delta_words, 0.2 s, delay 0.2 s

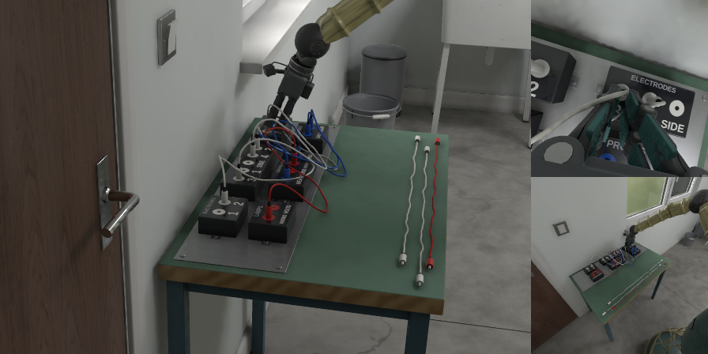R 43 730 2016, -35 93 9, 20 -2 98, 12. Camera 802, 1 40 92, 100 -2 0

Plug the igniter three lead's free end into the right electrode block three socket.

R down 11 tipright 1 close 12
